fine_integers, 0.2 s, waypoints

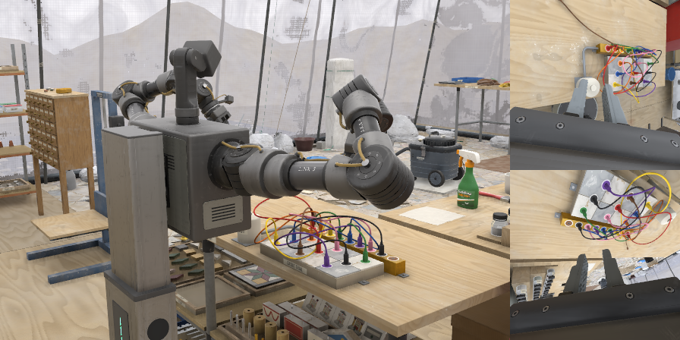R 360 -358 321, 37 47 -80, -61 77 16, 24. L 387 294 322, 37 -47 -80, -26 -88 39, 24. Base. Camera -710 -1424 659, 55 81 -21, 82 -57 -2
36012,-35812,32078,-7831,24465,4689,2418,38686,29382,32203,26034,-2339,6002,2398,0,0,0

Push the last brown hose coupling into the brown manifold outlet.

35978,-35831,32085,-7826,24456,4682,2418,38661,29357,32213,26041,-2343,6013,2398,0,0,1029
